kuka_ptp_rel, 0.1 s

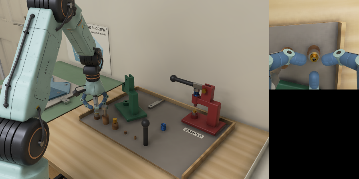R joints -22 22 109 -5 40 -24, 404 172 57, -1 0 -100, 65 76 -1, 29, tips 0 -22 133, 19 11 133, -19 11 133. Torso joints 207. Base. Camera -285 -564 653, 71 54 -45, 59 -81 -3

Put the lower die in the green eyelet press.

PTP_REL {A1 0.04, A2 -0.19, A3 0.20, A4 -0.04, A5 -0.17, A6 -0.01}
GRIP(28.6)
